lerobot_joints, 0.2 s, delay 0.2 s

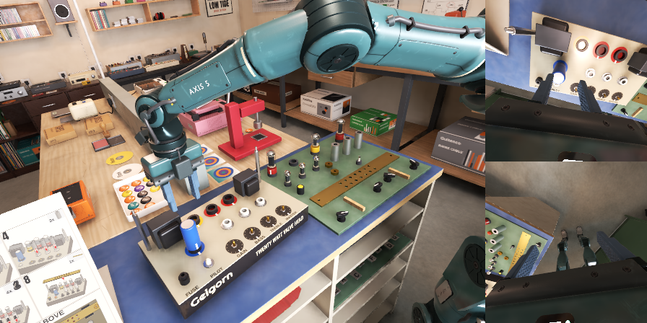R joints 102 12 -85 79 -80 100 -112, 480 -11 324, 0 0 -100, 0 -100 0, 110. L joints 58 124 -108 54 134 -68 -30, -68 780 189, 0 1 -100, 79 -61 -1, 46. Torso joints 500. Base. Camera -475 520 542, 82 24 -52, 21 -97 -12
{"right_j1.pos": 101.7, "right_j2.pos": 12.4, "right_j3.pos": -85.0, "right_j4.pos": 78.7, "right_j5.pos": -80.1, "right_j6.pos": 99.5, "right_j7.pos": -112.3, "right_grip.pos": 100, "left_j1.pos": 57.5, "left_j2.pos": 124.4, "left_j3.pos": -108.2, "left_j4.pos": 53.7, "left_j5.pos": 134.1, "left_j6.pos": -67.6, "left_j7.pos": -30.3, "left_grip.pos": 42, "t1.pos": 499.7, "forward.pos": 0.0, "left.pos": 0.0, "turn_left.pos": 0.0}

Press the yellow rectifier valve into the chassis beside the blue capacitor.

{"right_j1.pos": 101.7, "right_j2.pos": 12.4, "right_j3.pos": -85.0, "right_j4.pos": 78.8, "right_j5.pos": -80.1, "right_j6.pos": 99.5, "right_j7.pos": -112.3, "right_grip.pos": 100, "left_j1.pos": 46.6, "left_j2.pos": 120.3, "left_j3.pos": -94.5, "left_j4.pos": 61.6, "left_j5.pos": 131.8, "left_j6.pos": -65.7, "left_j7.pos": -18.0, "left_grip.pos": 42, "t1.pos": 499.8, "forward.pos": -0.1, "left.pos": -0.1, "turn_left.pos": 0.0}
